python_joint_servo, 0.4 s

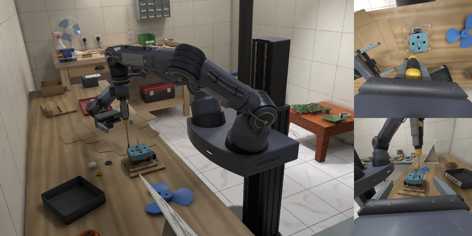R joints 46 62 33 73 22 93 55, 469 -207 131, -26 96 -7, 97 26 0, 110. L joints -15 56 49 69 -50 90 -128, 466 -88 228, 0 -1 -100, 22 97 -1, 29. Torso joints 500. Base. Camera 727 977 640, -38 -84 -38, -90 43 -5
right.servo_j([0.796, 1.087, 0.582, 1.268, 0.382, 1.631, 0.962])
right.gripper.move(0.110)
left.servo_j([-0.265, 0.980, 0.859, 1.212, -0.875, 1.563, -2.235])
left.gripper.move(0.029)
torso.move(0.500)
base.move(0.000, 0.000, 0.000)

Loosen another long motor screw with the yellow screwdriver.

right.servo_j([0.796, 1.086, 0.582, 1.268, 0.382, 1.632, 0.963])
left.servo_j([-0.339, 0.933, 0.694, 1.199, -0.755, 1.508, -1.318])
left.gripper.move(0.000)
